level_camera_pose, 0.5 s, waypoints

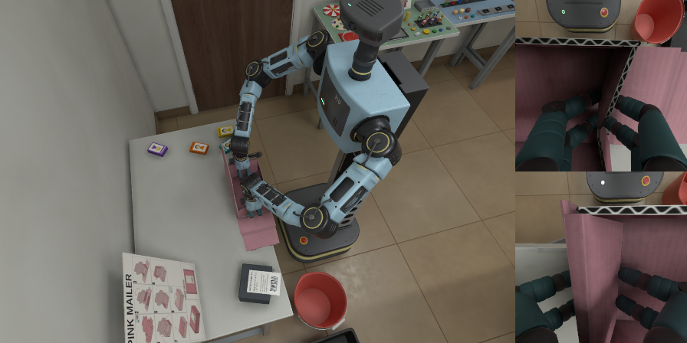R -83 1209 749, -2 100 6, 26 6 -96, 33, tips 19 -24 110, 19 25 110, -19 24 109, -19 -24 110. L -30 1201 549, 0 100 0, 27 0 -96, 0, tips 18 7 127, 19 -5 127, -19 -6 128, -19 7 128. Base. Camera 2016, -1 85 53, 100 1 0
R479802437498600506526506404033t500500500i500500500m500500500r500500500 L492800387500600500527500404000t500500500i500500500m500500500r500500500 B500500500

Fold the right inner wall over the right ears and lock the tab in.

R479803438498600506526506404041t500495503i500504503m500505504r500495503 L493802387501600500527500404000t501478487i500531475m500532474r500467474
